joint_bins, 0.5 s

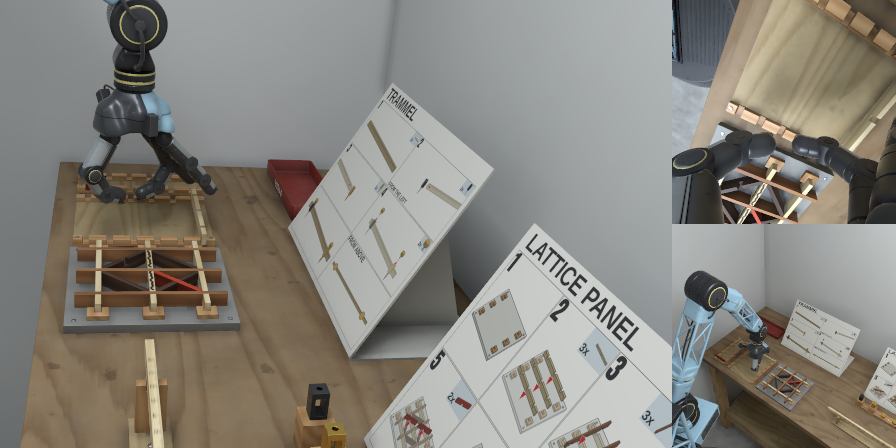R joints 23 23 6 127 -4 30 -22, 536 -149 57, -1 0 -100, 99 15 0, 16, tips 0 -21 158, 30 122 159, 0 19 160, -30 124 157. Torso joints 490. Camera 115 -1386 569, 51 78 -38, 86 -50 11

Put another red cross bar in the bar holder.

176 139 135 108 123 137 52 28 128 128 128 128 128 128 128 128 128 128 128 128 128
